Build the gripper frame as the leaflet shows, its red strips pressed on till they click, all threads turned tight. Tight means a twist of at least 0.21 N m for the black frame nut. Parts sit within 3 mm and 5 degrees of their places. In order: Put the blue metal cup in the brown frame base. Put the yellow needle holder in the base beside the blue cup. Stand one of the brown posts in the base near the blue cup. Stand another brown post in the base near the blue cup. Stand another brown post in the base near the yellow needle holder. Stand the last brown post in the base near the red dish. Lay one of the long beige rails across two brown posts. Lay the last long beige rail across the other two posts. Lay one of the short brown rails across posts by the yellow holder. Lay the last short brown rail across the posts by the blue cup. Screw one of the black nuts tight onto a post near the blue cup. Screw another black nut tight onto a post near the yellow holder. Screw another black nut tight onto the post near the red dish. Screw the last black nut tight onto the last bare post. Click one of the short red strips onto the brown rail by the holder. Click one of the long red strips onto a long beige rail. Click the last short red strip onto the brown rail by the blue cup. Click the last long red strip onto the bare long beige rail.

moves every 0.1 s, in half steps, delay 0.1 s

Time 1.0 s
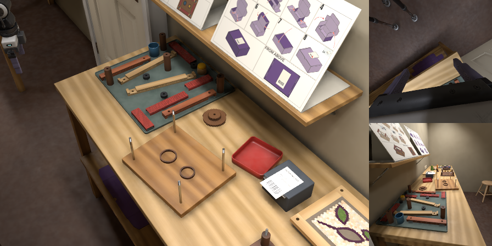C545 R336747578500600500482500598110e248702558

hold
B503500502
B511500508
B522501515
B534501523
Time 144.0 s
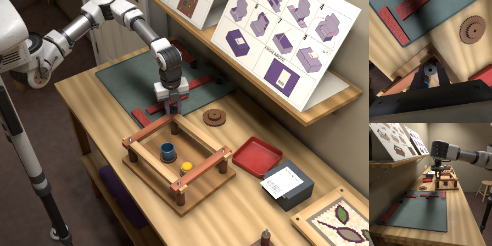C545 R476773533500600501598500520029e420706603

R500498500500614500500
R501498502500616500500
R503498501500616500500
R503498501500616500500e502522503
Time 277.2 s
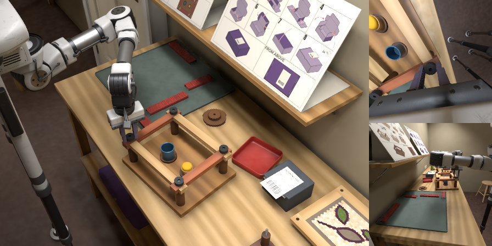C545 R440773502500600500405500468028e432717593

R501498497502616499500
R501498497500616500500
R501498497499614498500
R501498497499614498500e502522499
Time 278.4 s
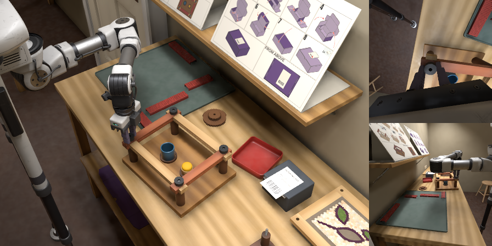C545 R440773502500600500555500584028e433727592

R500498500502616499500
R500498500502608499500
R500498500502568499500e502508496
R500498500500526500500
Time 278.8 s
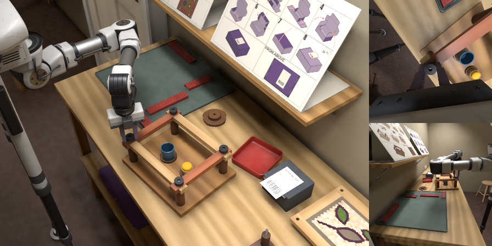C545 R440773502500600500598500521028e434730591

hold
hold
R500498500500500500510
R500498500500500500509
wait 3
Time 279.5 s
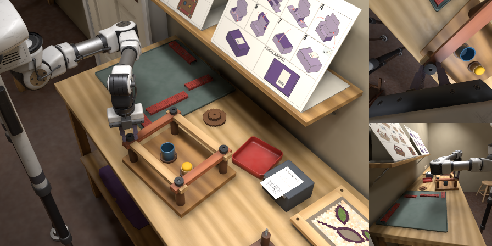C545 R440773502500600500599500517029e434731591

hold
R500500500500492500500e499490503
R500500500500454500500e499456506
R500500500500412500500
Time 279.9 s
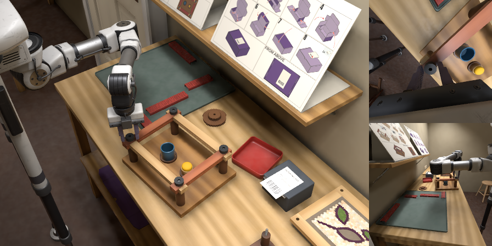C545 R440773502501600500598499519037e434730591

R500500500500388500500
R500502500498384501500
R500500500498384501500
R500498500500384500500
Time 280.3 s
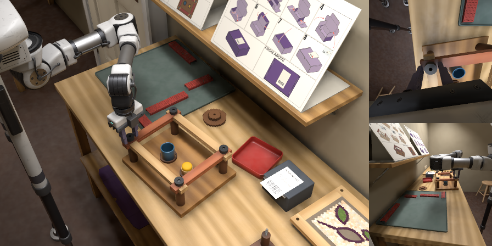C545 R440773502501600500562500579037e433723592

R500498500500384500500
R500500500500384500500
R500502500498384501500
R500500500498384501500
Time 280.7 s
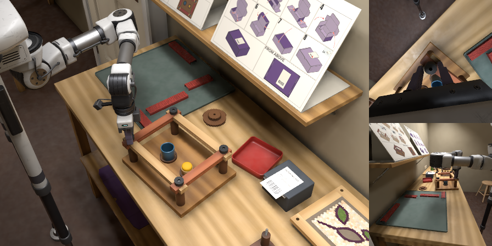C545 R441773502501600500483500599037e433719592

R500500500500384500500
R500500500500384500500
R500500500498384501500
R500500500498384501500
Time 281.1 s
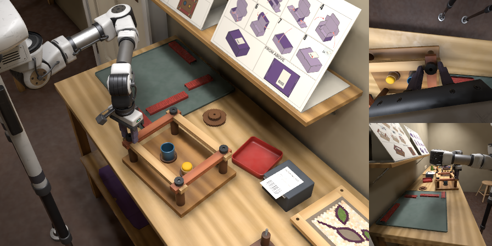C545 R440773502501600500415500553037e432715592

R500500500500384500500e497484499
R500500500500384500500
R500498500500384500500
R500498500500386500500
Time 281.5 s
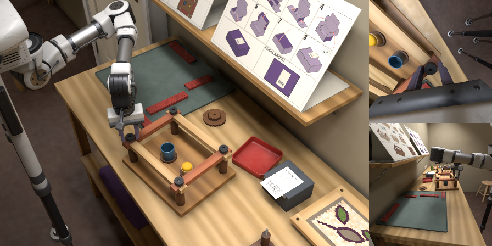C545 R440773502501600500404501473037e432711592

R500500500500386500500
R500500500497384499500e496488500
R500500500497384499500e498500504
R500500500498384501500
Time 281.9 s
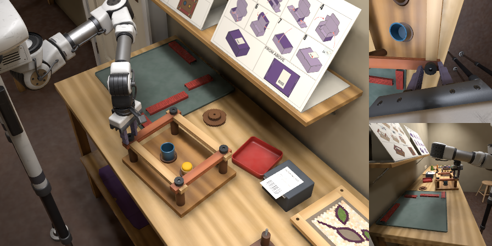C545 R441773502501600500455500411037e431706592

R500502500501384502500
R500500500500384500500
R500500500500384500500
R498500501500384500500e493476497
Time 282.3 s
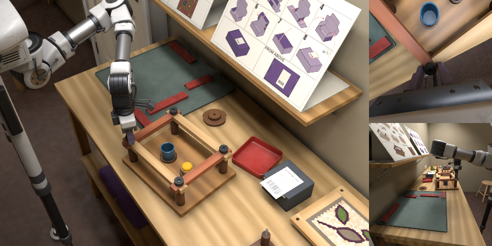C545 R441773502501600500536499407037e430702591

R500500500500384500500
R500500500498392501500
R500498500498430501500
R500500500500472500500
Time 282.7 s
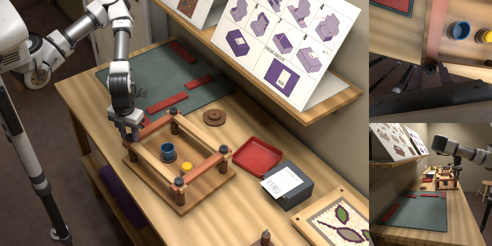C545 R440773502501600500593499463037e428696590

R500500500
hold
R500500500500502500479
hold
